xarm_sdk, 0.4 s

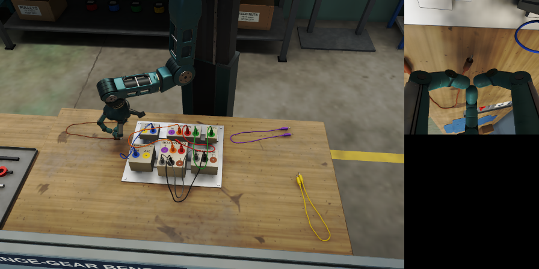R 317 -217 891, 33 -17 -93, 94 -6 34, 7, tips 0 -12 133, 11 6 136, -10 6 135. Base. Camera 901 438 1866, -58 -27 -77, -42 91 0
arm.set_servo_cartesian([317.3, -216.8, 890.6, 159.8, 8.3, 83.6])
arm.set_gripper_position(43)
arm.move_thumb(0.0, -12.1, 132.7)
arm.move_index(10.7, 6.2, 135.6)
arm.move_middle(-10.1, 5.8, 134.5)
base.move(0.0, 0.0, 0.0)

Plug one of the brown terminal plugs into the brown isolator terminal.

arm.set_servo_cartesian([360.0, -205.1, 895.3, 149.5, 0.2, 49.7])
arm.set_gripper_position(0)
arm.move_thumb(0.0, -10.9, 136.3)
arm.move_index(6.4, 4.3, 136.1)
arm.move_middle(-7.4, 4.3, 136.0)
